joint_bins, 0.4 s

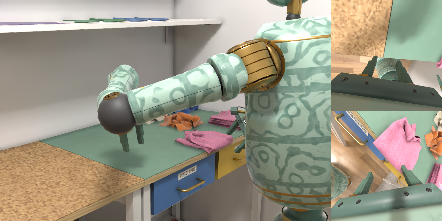R joints 63 55 -105 142 40 -108 70, 359 -206 837, 60 -4 -80, 70 -46 55, 78. L joints 69 49 -65 106 114 -108 83, 472 217 910, 0 -18 -98, -5 -98 18, 51. Torso joints 309. Base. Camera -367 1055 1312, 63 -74 -24, -76 -64 0

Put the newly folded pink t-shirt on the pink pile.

122 122 108 117 79 123 109 180 128 128 128 128 128 128 128 119 128 128 128 128
